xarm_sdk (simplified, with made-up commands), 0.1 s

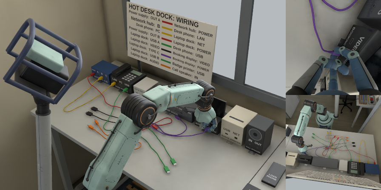R 622 -78 44, 19 3 -98, 97 -13 18, 20, tips 0 28 102, 11 4 147, -12 6 148. Base. Camera -501 -759 1179, 59 56 -58, 65 -76 -7
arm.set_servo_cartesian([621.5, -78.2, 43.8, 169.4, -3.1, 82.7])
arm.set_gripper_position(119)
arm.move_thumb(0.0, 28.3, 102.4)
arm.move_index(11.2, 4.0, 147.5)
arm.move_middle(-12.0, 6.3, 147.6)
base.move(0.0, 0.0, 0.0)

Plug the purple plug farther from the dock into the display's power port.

arm.set_servo_cartesian([621.6, -78.7, 43.8, 169.1, -2.9, 83.0])
arm.set_gripper_position(30)
arm.move_thumb(0.0, 28.4, 101.7)
arm.move_index(-6.9, 2.1, 138.5)
arm.move_middle(6.2, 4.3, 138.9)
base.move(0.0, 0.1, 0.0)
